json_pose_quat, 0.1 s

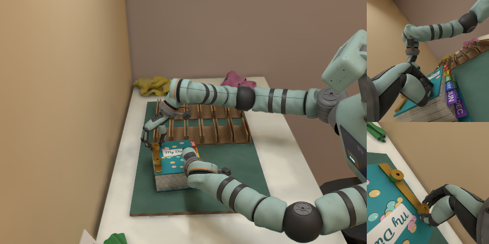R 733 -227 95, 0 0 -100, 99 10 0, 18, tips 8 22 103, 19 53 104, 4 53 104. L 633 -113 82, -2 -63 -77, -26 75 -61, 0, tips 18 -37 68, 14 -43 105, 5 -36 62. Base. Camera 778 1057 800, -10 -89 -44, -99 12 -3
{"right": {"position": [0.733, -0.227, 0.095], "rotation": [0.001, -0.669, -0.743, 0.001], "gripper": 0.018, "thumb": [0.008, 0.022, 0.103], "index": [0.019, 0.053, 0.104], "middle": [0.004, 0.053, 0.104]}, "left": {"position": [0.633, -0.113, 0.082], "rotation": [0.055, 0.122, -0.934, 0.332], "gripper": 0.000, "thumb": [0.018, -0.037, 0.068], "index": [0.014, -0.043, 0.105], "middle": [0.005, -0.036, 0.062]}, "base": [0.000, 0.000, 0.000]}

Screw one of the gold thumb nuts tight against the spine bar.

{"right": {"position": [0.734, -0.227, 0.094], "rotation": [0.002, -0.769, -0.639, 0.001], "gripper": 0.003, "thumb": [0.016, 0.044, 0.096], "index": [0.018, 0.041, 0.101], "middle": [0.004, 0.042, 0.100]}, "left": {"position": [0.634, -0.114, 0.075], "rotation": [0.056, 0.122, -0.935, 0.329], "thumb": [0.019, -0.037, 0.068], "index": [0.014, -0.040, 0.103]}}
